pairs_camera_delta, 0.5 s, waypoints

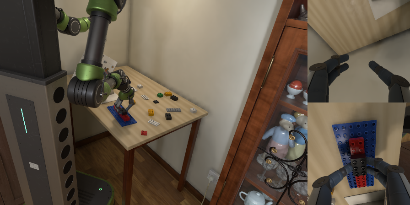R -175 43 1234, -22 79 57, -84 14 -52, 25, tips 0 -20 144, 12 22 146, -12 22 146. L -415 -473 1637, 0 64 76, -100 6 -5, 44, tips 0 31 145, 12 -30 147, -12 -30 147. Base. Camera 698, 11 -87 -48

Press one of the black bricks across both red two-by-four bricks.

R: position x=-2 y=+12 z=+5 rotation rx=+0.0 ry=+0.0 rz=+0.0 grip=-14 thumb thumb_x=+0 thumb_y=+23 thumb_z=-10 index index_x=+0 index_y=-21 index_z=-8 middle middle_x=+0 middle_y=-20 middle_z=-7 | L: position x=+0 y=+0 z=+1 rotation rx=+0.4 ry=+0.0 rz=+0.0 grip=+1 thumb thumb_x=+0 thumb_y=+0 thumb_z=+0 index index_x=+0 index_y=+0 index_z=+0 middle middle_x=+0 middle_y=+0 middle_z=+0 | base forward=-1 left=+0 turn_left=+0.0
